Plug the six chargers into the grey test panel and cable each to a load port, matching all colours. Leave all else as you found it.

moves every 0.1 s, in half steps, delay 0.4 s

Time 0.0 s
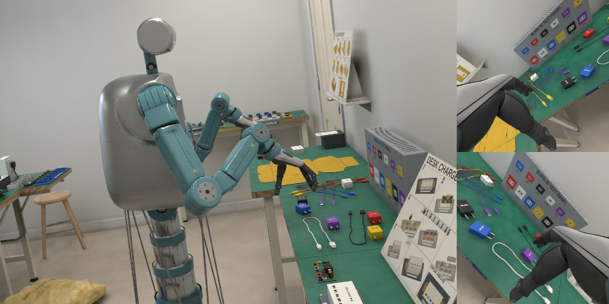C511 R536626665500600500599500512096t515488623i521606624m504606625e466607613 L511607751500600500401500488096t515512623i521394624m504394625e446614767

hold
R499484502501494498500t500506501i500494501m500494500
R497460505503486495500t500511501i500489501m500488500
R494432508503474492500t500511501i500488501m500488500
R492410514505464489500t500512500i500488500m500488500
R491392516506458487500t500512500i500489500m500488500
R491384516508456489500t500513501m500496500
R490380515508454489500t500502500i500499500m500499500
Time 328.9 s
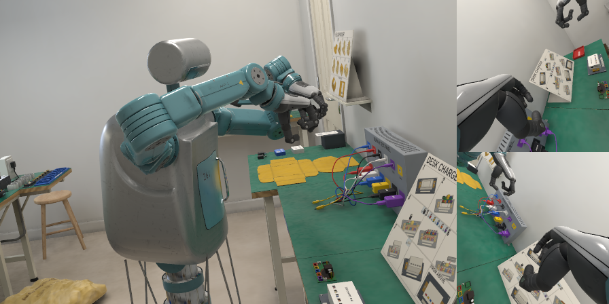C511 R538567570522597513582474551018t517524606i517570608m507543574e457536500 L557573651515598483431522569013t517472607i517433608m506456574e531581728

L507554559508440510500e481468531
L507554559508440510500e487474522
L506552561509440509500e491474516
L508554562509438509500e495474511
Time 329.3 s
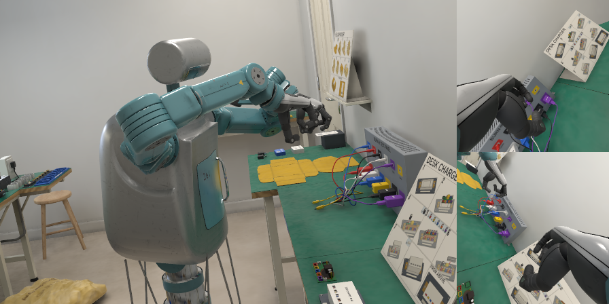C511 R538567570522597513582474551018t517524606i517570608m507543574e457536500 L558584664512599495407514534013t517472607i517433608m506456574e525580735

L511554561508438510500e497476508
L509556560506440509500e499480502
L509562560508440510500e500484503
L508570562508440510500e501496498
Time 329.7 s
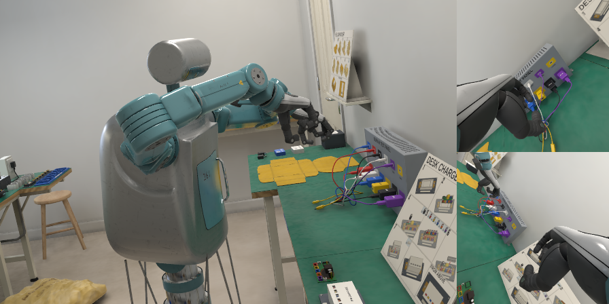C511 R538567570522597513582474550018t517524606i517570608m507543574e457536500 L560596677506600504401506491013t517472607i517433608m506456574e522574741

L505588559507442507500e500516497
L501606557507446507500e498532496
L498618548507454507500e498538496
L497624539505464506500
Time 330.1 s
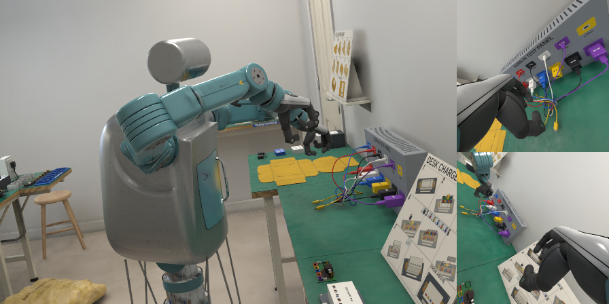C511 R538567570522597513582474551018t517524606i517570608m507543574e457536500 L561609690495599510414501449013t517472607i517433608m506456574e521569742

L494620533505472503500
L496610527503476502500
L497586515
L498562506500496500500
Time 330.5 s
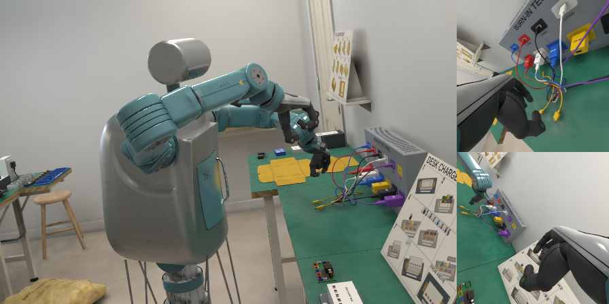C511 R538567570522597513582474551018t517524606i517570608m507543574e457536500 L561631701485598511438500421013t517472607i517433608m506456574e521574742

L500532500
hold
hold
hold
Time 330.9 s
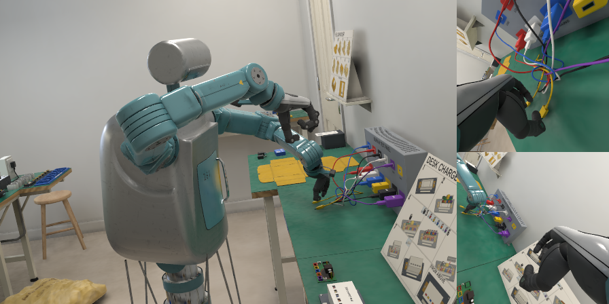C511 R538567570522597513582474551018t517524606i517570608m507543574e457536500 L560651706482598511450500414013t517472607i517433608m506456574e521583739

hold
L500510500500498500500
L500518500500496503500
L500524500
L500522500
hold
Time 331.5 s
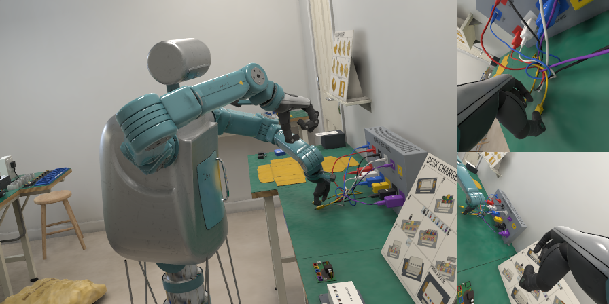C511 R538567570522597513582474551018t517524606i517570608m507543574e457536500 L560655706482598510450500414013t517472607i517433608m506456574e521585738

L500504500
hold
hold
Li500501500
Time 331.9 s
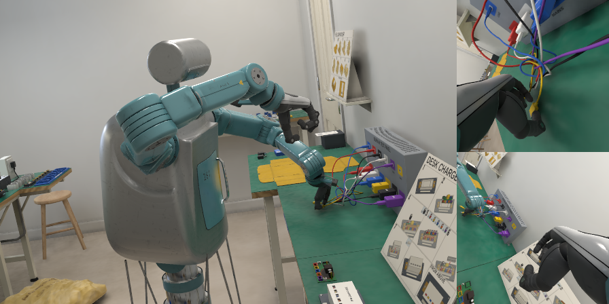C511 R538567570522597513582474551018t517524606i517570608m507543574e457536500 L560659706481598510451500413013t517472607i517433608m506456574e521587737

L500502500t500496499i500505500
hold
L500500500t500496500i500505500
L500498500i501505500
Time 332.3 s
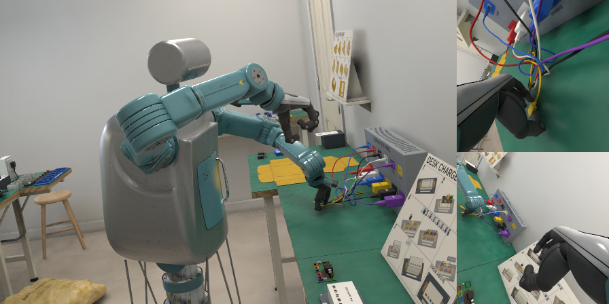C511 R538567570522597513582474551018t517524606i517570608m507543574e457536500 L560660706481598510451500413013t517472607i517433608m506456574e521587737

Li501505500
Lt501498500i501505500
Lt501497498i501505498m500500499
Lt502490495i502510494m500500497
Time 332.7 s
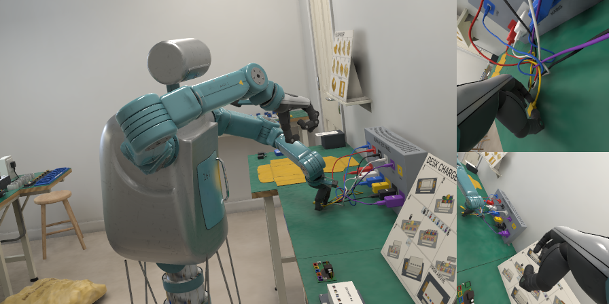C511 R538567570522597513582474551018t517524606i517570608m507543574e457536500 L560660706481598510451500413007t517469606i518438608m506456574e521587737

L500498500t502485492i503515491
L500484500m500500497
L500470500m500500497
L500464500m500500497
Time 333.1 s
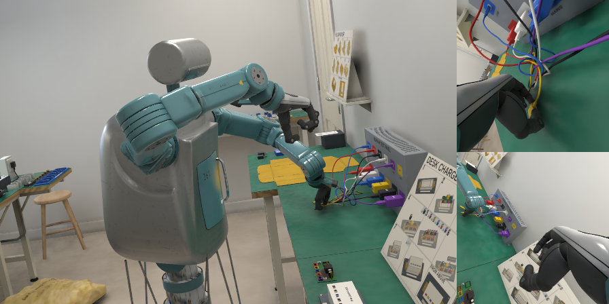C511 R538567570522597513582474551018t517524606i517570608m507543574e457536500 L560660706481598510451500413004t518468606i519441608m506456573e521587737

L500468500t501485492m500500497e504482505
L500480500
Lm500500497
hold
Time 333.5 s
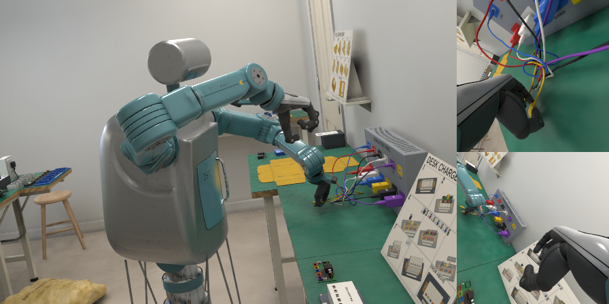C511 R538567570522597513582474551018t517524606i517570608m507543574e457536500 L560656706481598510451500413004t519467607i518441608m506456569e521586738

Lm500500497
Lt501483490i504517489m500499497
L500492497503512500500t501481489i504519488
L499484494506526499500i504519487
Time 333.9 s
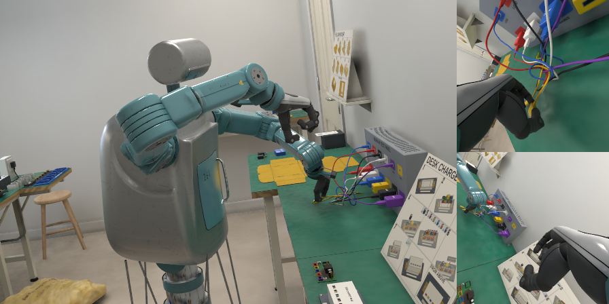C511 R538567570522597513582474551018t517524606i517570608m507543574e457536500 L560652706481598510451500413004t518467607i518441609m506456566e521584739

L497476490507540500500t502480488
L498470486508548499500
L499468484508554499500
L499470484508556499500
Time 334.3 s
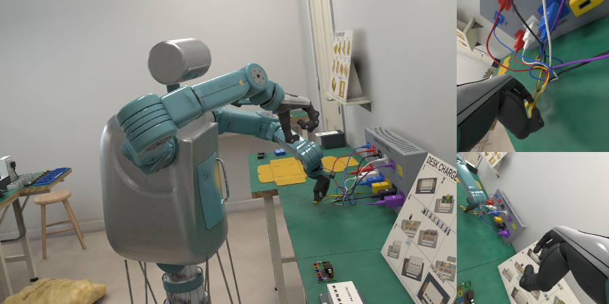C511 R538567570522597513582474551018t517524606i517570608m507543574e457536500 L560651705482598513446501416004t518467607i518441609m506455563e521583739

L502474484508558499500
L503478482510558500500
L504482481511556498500e485478518
L505486479510556497500
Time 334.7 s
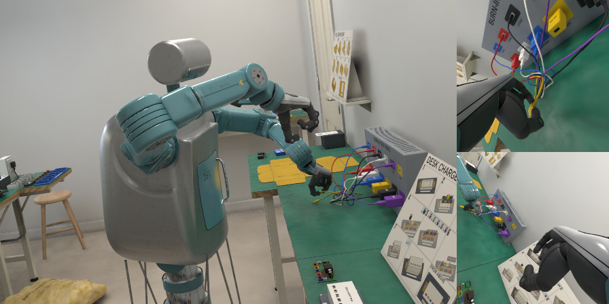C511 R538567570522597513582474551018t517524606i517570608m507543574e457536500 L560645703489597524420506440004t518467607i519441609m506455563e519580742

L507486480508558499500
L507488480508558499500
L507486480508556499500
L507486480508556499500
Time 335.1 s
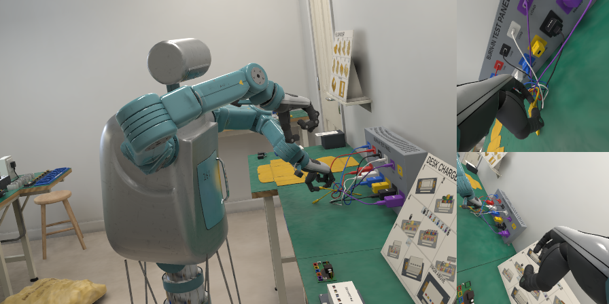C511 R538567570522597513582474551018t517524606i517570608m507543574e457536500 L561641700500595532404510473004t519467607i519441609m506455563e516577746

L507486480508558499500
L507486480510558500500
L510488482510558497500
L512490484508556499500
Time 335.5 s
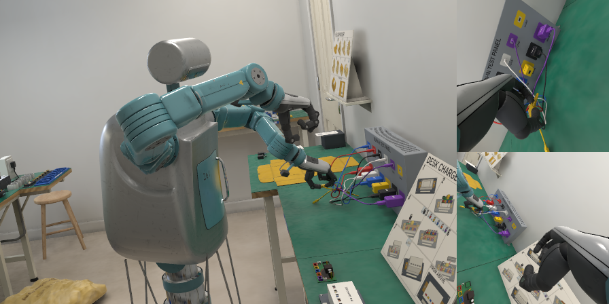C511 R538567570522597513582474551018t517524606i517570608m507543574e457536500 L563637696518592535403511520004t519467607i519441609m506455563e510573750

L515494486508556499500
L520498485508558499500
L526504487510558500500
L530506489510558500500
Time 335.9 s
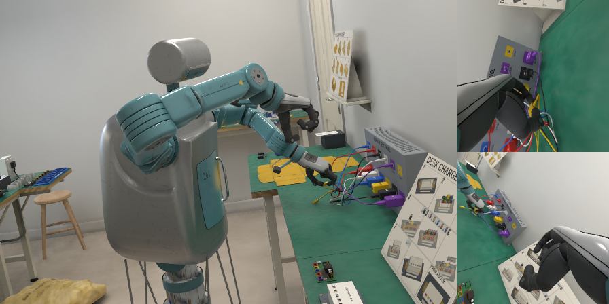C511 R538567570522597513582474551018t517524606i517570608m507543574e457536500 L566635692533589531420509559004t519467607i519441609m506455563e504569754

L531508490508556499500
L532510493507552497500e525492488
L532510493508548499500e529492486
L535510495508546499500e534494483
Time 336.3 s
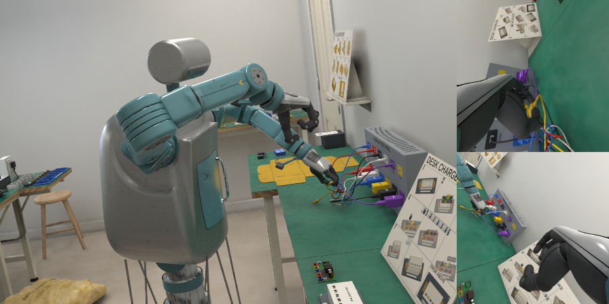C511 R538567570522597513582474550018t517524606i517570608m507543574e457536500 L571635688544587521451504587004t518467607i519441609m506455563e501567756

L536514494508542499500
L545516495506536499500
L548520495503526500500
L546520498501514498500
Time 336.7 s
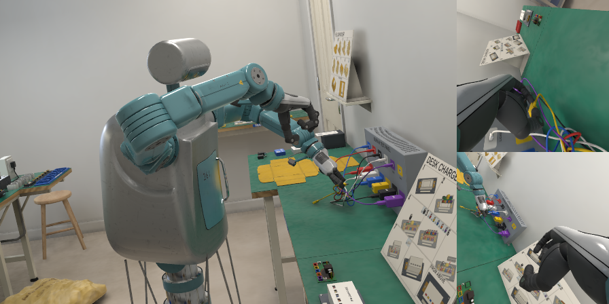C511 R538567570522597513582474551018t517524606i517570608m507543574e457536500 L578637686551586509485499599004t519467607i519441609m506455563e505566754

L540518502
L536516501
L529512501i504520486
L516506502
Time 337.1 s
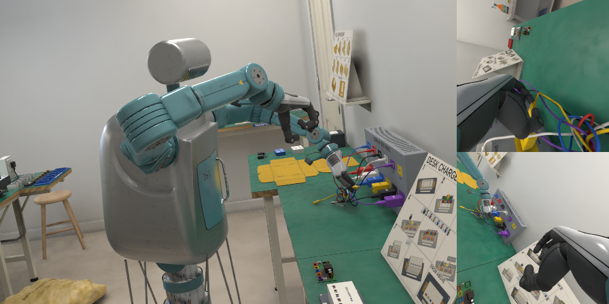C511 R538567570522597513582474550018t517524606i517570608m507543574e457536500 L588640685552585500508495600004t519467607i519441609m506455563e514567749

L504502501
hold
hold
L503500502500502500500
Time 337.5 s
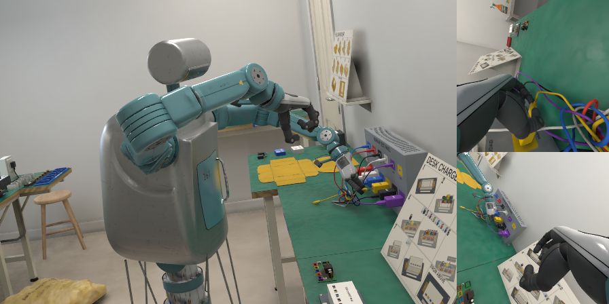C511 R538567570522597513582474551018t517524606i517570608m507543574e457536500 L594643685552585499509495600004t519467607i518441609m506455563e519570744

L505500503
L506502502498502499500
L507500500
L507500500
L506500499
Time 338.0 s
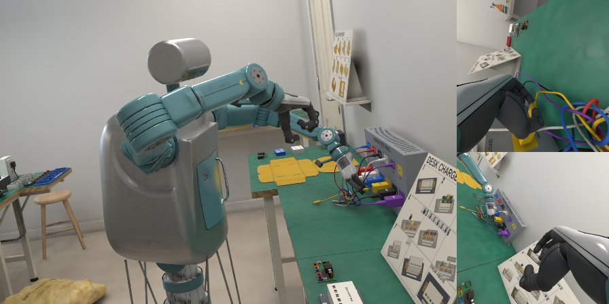C511 R538567570522597513582474551018t517524606i517570608m507543574e457536500 L595643686553585499509495599004t519467607i518441609m506455563e519571744

L506500499
L507500500
hold
L509498501
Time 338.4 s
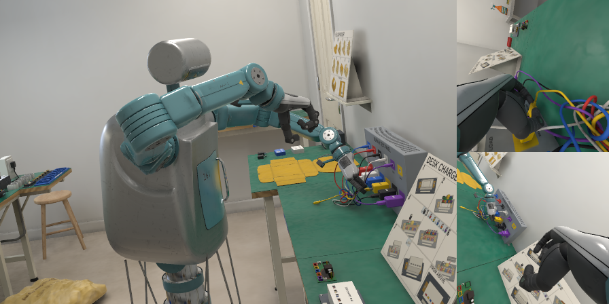C511 R538567570522597513582474551018t517524606i517570608m507543574e457536500 L596643686553585498510496599004t519467607i518441609m506455563e520572743

hold
L512498501
L512498501
L512498501
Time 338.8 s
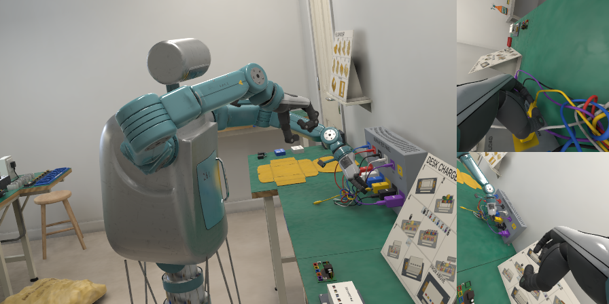C511 R538567570522597513582474551018t517524606i517570608m507543574e457536500 L597644686553585498510496599004t519467607i518441609m506455563e520572743

hold
hold
L513498502
L516496502
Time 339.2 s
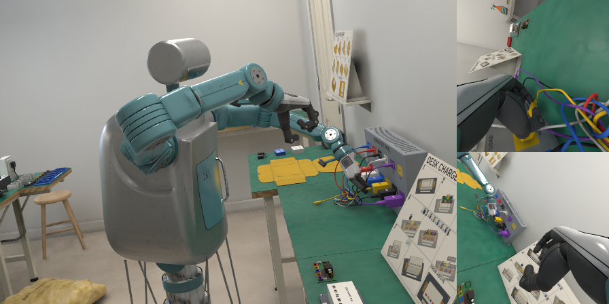C511 R538567570522597513582474551018t517524606i517570608m507543574e457536500 L598643686553585498510496599004t520467607i518441609m506455563e521572742

L520496502
L522496501
L522498501
L517500500
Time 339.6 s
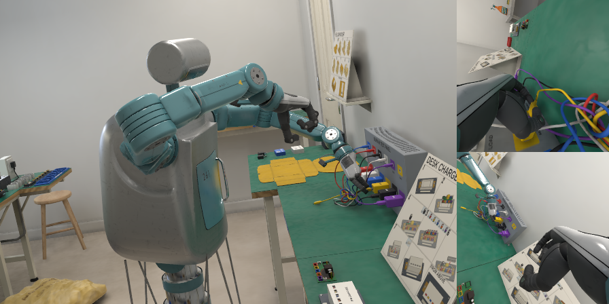C511 R538567570522597513582474551018t517524606i517570608m507543574e457536500 L598643686552585498510496599004t521467606i518441609m506455563e521572742

L516498502
L516498502
hold
hold
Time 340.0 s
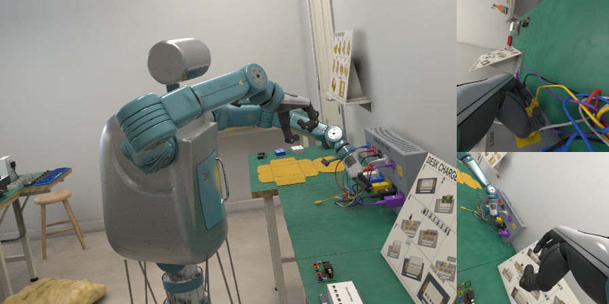C511 R538567570522597513582474551018t517524606i517570608m507543574e457536500 L600643686553585498510496599004t521467607i518441608m506455563e522573741

L506500502
L503500502
L502500501
hold
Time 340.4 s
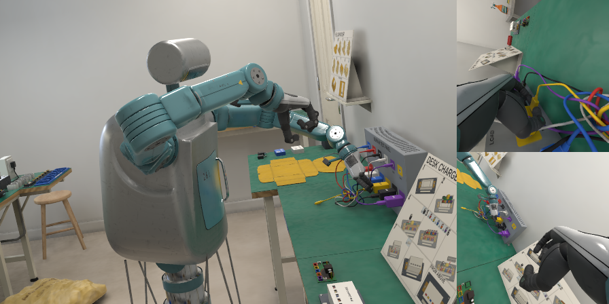C511 R538567570522597513582474551018t517524606i517570608m507543574e457536500 L601643686553585498510496599004t521467607i518441608m506455563e523573740

hold
hold
hold
hold
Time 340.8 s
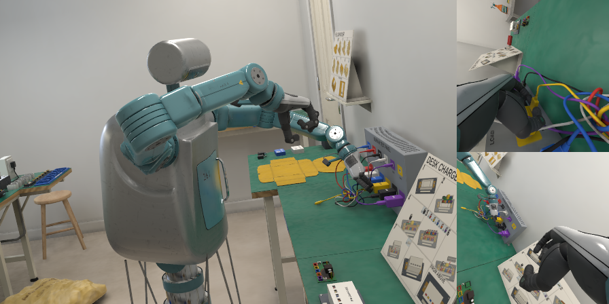C511 R538567570522597513582474551018t517524606i517570608m507543574e457536500 L601643686553585498510496599004t521467607i518441608m506455563e523573740

hold
hold
hold
hold
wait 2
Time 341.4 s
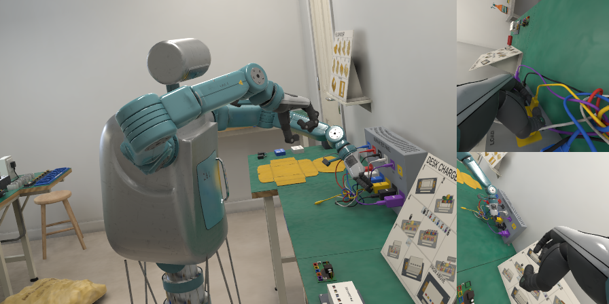C511 R538567570522597513582474551018t517524606i517570608m507543574e457536500 L601643686553585498510496599004t521467607i518441608m506455563e523573740

hold
hold
hold
hold
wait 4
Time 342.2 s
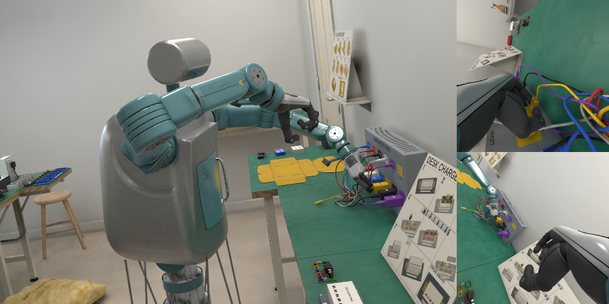C511 R538567570522597513582474551018t517524606i517570608m507543574e457536500 L601643686553585498510496599004t521467607i518441608m506455563e523573740

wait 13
Li504519487
Lt498486493i503513492m500501503
Lt497496497i501502497m500502507
Lt497503500i499495499m500500508
Lt497505501i497494500m500499507
Lt497505502i498494501m500500506
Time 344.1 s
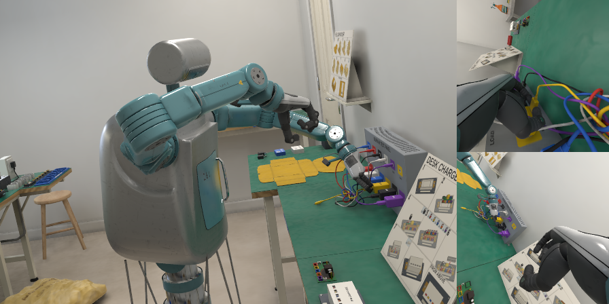C511 R538567570522597513582474551018t517524606i517570608m507543574e457536500 L601643686553585498510496599004t521467607i518441608m506455563e523573740

Lt497504500i498497500
Lt498502499i499499500
L497500500i500501500
L486502500498496503500t500500499e495490507
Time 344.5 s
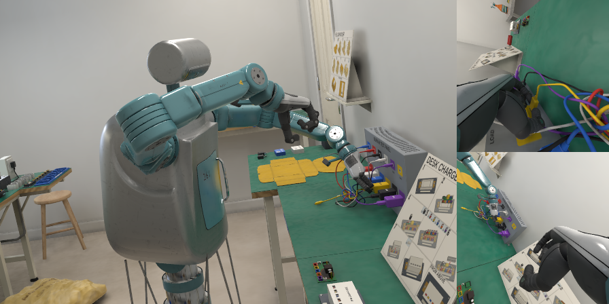C511 R538567570522597513582474551018t517524606i517570608m507543574e457536500 L601643686553585498510496599008t519469606i519437607m506456571e523573740

L471502499494490505500t500499500
L467502499494490505500t501499500
L471502499495492504500t501499500
L484502501498494503500t501499500
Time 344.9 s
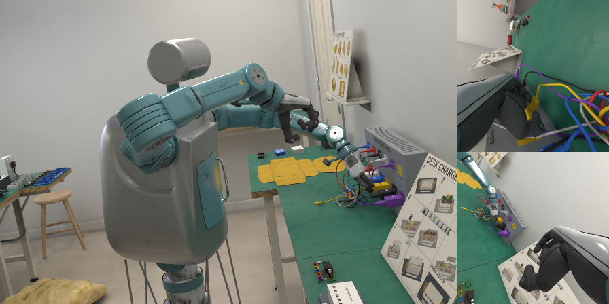C511 R538567570522597513582474551018t517524606i517570608m507543574e457536500 L601643686553585498510496599012t516473606i517434608m506457575e523573740

L494500501499498502500
hold
hold
Lt500497500i500504500
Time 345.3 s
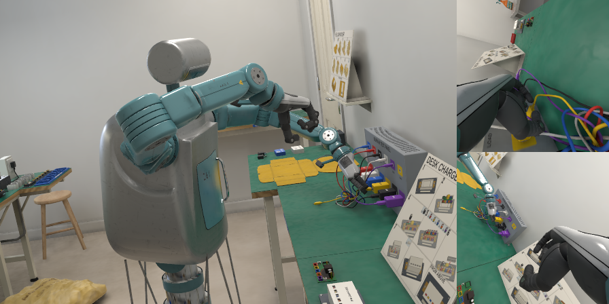C511 R538567570522597513582474551018t517524606i517570608m507543574e457536500 L595644686550586498504500600011t517472606i518435608m506457575e520571744

L501498498t500495500i500505500
Li500505500
Li501505500
Li501505500
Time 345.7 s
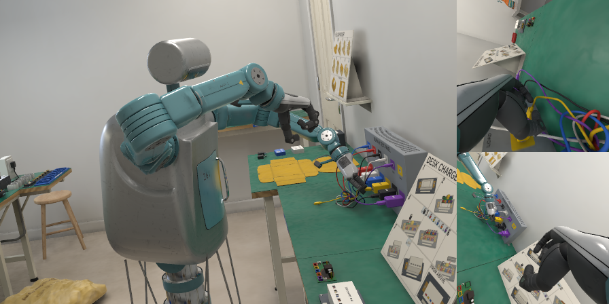C511 R538567570522597513582474551018t517524606i517570608m507543574e457536500 L595644686550587498503500600011t517471606i518435608m506457575e519571744

Lt501498500i501505500
L501504498t500498500i500506500
L504506498t500497500i500505499
L508504499t500497500i501504499
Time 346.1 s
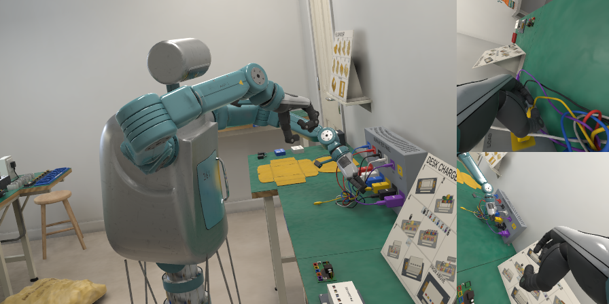C511 R538567570522597513582474551018t517524606i517570608m507543574e457536500 L595643686550587498503500600003t517467606i518441608m506457575e519571744

L512500501t500497500i500501499
L514498500t499496500
L517498500
L522496501498498499500t499496500
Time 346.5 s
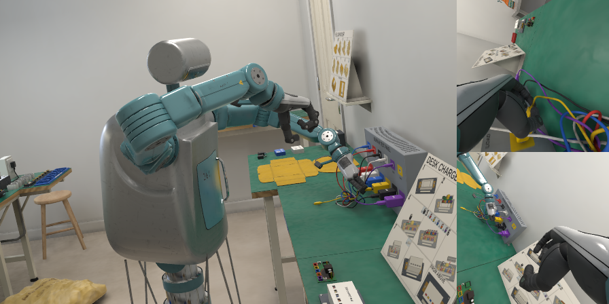C511 R538567570522597513582474551018t517524606i517570608m507543574e457536500 L595644685550587498503500600000t518464606i519447608m506457575e519571744

L523494502t498501500i500501500
L525494503t498497498i501505498m500500498
L529494504t498491495i502510495m500500497
L528496502t499487493i502512493m500500497
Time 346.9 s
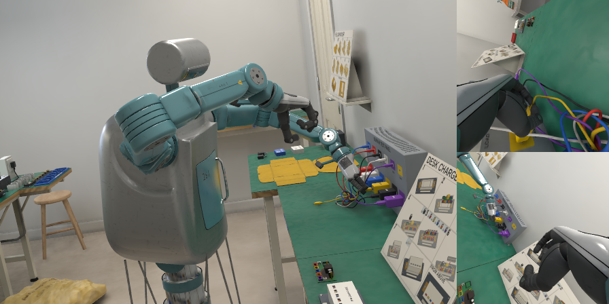C511 R538567570522597513582474551018t517524606i517570608m507543574e457536500 L596644685549587498503500600000t520462606i519446607m506457575e520572743

L529492504m500500497
Lm500500497
L526492501m500500497
L516494499
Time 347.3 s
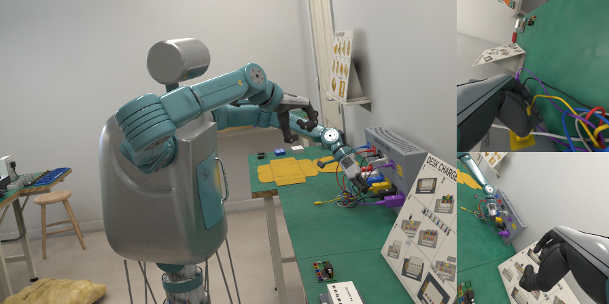C511 R538567570522597513582474551018t517524606i517570608m507543574e457536500 L597644685549587498503501600000t521461605i519448606m506457572e521572742

L506498499m500500497
L504498498
L504498498
Lm500500497
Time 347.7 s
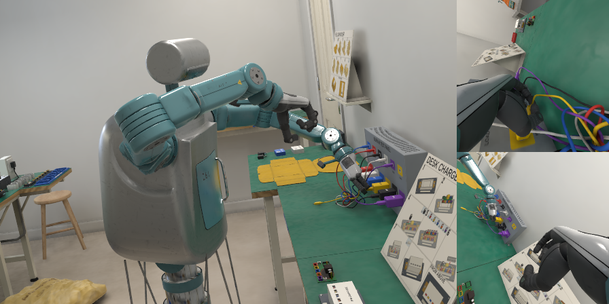C511 R538567570523597513582474551018t517524606i517570608m507543574e457536500 L597644686549587498503500600000t521461604i520448606m506457569e521572742

hold
hold
Lt499493496i501506496m500500501
Lt498502500i499497499m500500506
Lt498507502i498490501m500500509
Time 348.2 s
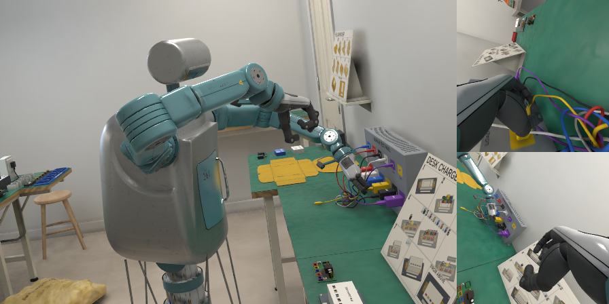C511 R538567570522597513582474551018t517524606i517570608m507543574e457536500 L597644686550587498502501600000t520461605i520448606m506457566e520572743

Lt497509503i496489502m500500508
Lt496509503i497490502
Lt496507502i498496501
Lt496505501i499500500
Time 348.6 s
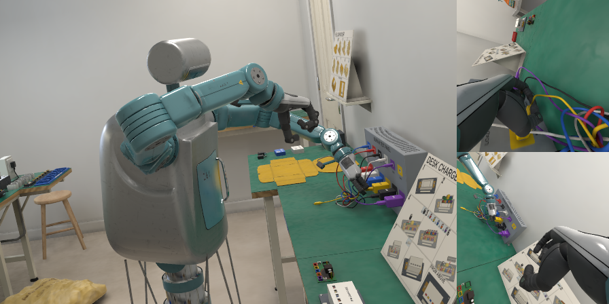C511 R538567570522597513582474551018t517524606i517570608m507543574e457536500 L597645686550587498502501600000t520461604i522448606m506457566e520572743

L497498500i500501500
L480482501t500499500
L462464502500496500500t501497500
L451460507495480504500t502497499
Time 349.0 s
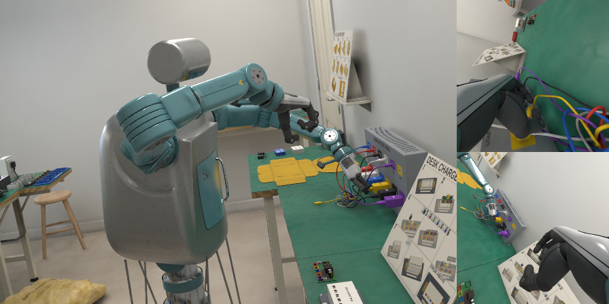C511 R538567570522597513582474551018t517524606i517570608m507543574e457536500 L597644685550587498502501600009t518470607i518436608m506457574e521572743

L447466509487464505500
L457480509483456507500
L468490507483456507500
L474496509483458507500
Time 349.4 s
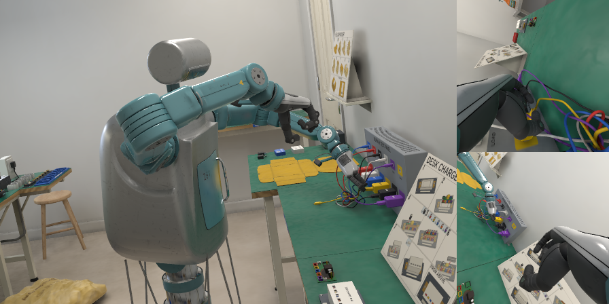C511 R538567570522597513582474551018t517524606i517570608m507543574e457536500 L594640686550587499501501600009t516471607i518437608m506457574e518570746

L474496509483458507500
L473496510483454507500
L474496513483450507500
L472496515480446508500
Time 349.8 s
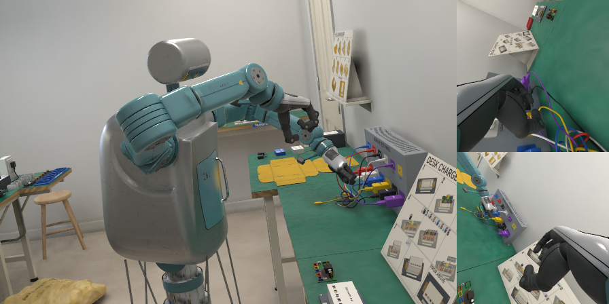C511 R538567570522597513582474551018t517524606i517570608m507543574e457536500 L584636688546589504473510596007t518469606i518437608m506457574e508565752

L472496515478444507500
L475496519478442507500
L475500522478442507500
L477504525480442508500
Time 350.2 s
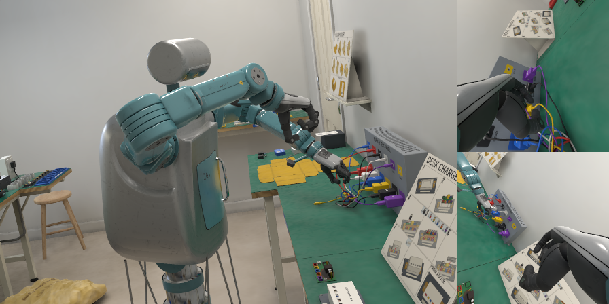C511 R538567570522597513582474551018t517524606i517570608m507543574e457536500 L578635690539592507443519580007t518469606i518437608m506457574e502566756

L480508528479444509500
L481510531479444509500
L481512533480444508500
L483512535480442508500
